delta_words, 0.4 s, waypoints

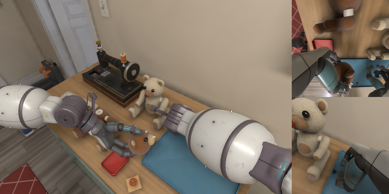R 102 640 477, -16 98 13, 64 0 77, 8, tips 24 38 133, 26 79 136, 8 54 92. L -73 557 353, 97 19 -12, 20 -97 12, 77, tips 24 -11 153, 31 -109 154, 5 -108 155. Base. Camera 678, -4 69 73, 100 6 0

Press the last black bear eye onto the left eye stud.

R left 7 down 14 away 5 tipnear 6 tipright 6 open 1t500500500i500500500m500500500 L right 0 close 15t504448487i499536495m501519497
